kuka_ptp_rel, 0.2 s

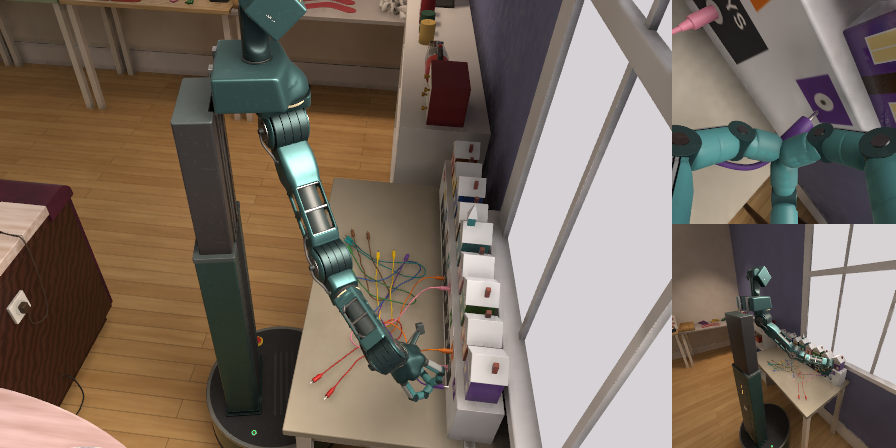R joints 67 40 46 34 -105 -4, 418 -430 126, 65 -13 -75, 19 -92 33, 1, tips 0 -10 138, 5 3 135, -9 5 138. Torso joints 744. Base. Camera 105 -1119 1309, 7 74 -67, 100 -8 2

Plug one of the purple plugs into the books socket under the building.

PTP_REL {A1 -1.10, A2 1.83, A3 -2.64, A4 -1.39, A5 0.44, A6 0.56}
GRIP(0.0)
